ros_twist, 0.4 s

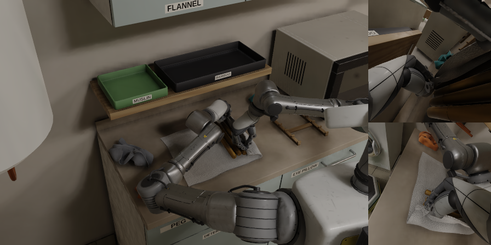R 597 45 48, -3 -24 -97, 11 96 -24, 0, tips 19 50 131, 24 58 135, 6 61 135, -12 56 131. L 791 74 50, 52 -32 -79, -43 70 -57, 0, tips 18 -48 132, 25 -63 136, 7 -61 136, -11 -54 131. Base. Camera -419 521 996, 78 -18 -61, -23 -97 -1

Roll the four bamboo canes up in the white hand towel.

right_twist: {linear: {x: -0.003, y: 0.007, z: 0.001}, angular: {x: -0.05, y: 0.00, z: 0.04}}
right_gripper: {position: 0.000}
right_thumb: {thumb_x: 0.000, thumb_y: 0.000, thumb_z: 0.000}
right_index: {index_x: 0.000, index_y: 0.000, index_z: 0.000}
right_middle: {middle_x: 0.000, middle_y: 0.000, middle_z: 0.000}
right_ring: {ring_x: 0.000, ring_y: 0.000, ring_z: 0.000}
left_twist: {linear: {x: -0.002, y: 0.012, z: -0.001}, angular: {x: 0.00, y: 0.00, z: 0.00}}
left_gripper: {position: 0.000}
left_thumb: {thumb_x: 0.000, thumb_y: 0.000, thumb_z: 0.000}
left_index: {index_x: 0.000, index_y: 0.000, index_z: 0.000}
left_middle: {middle_x: 0.000, middle_y: 0.000, middle_z: 0.000}
left_ring: {ring_x: 0.000, ring_y: 0.000, ring_z: 0.000}
cmd_vel: {linear: {x: 0.000, y: 0.000}, angular: {z: 0.000}}
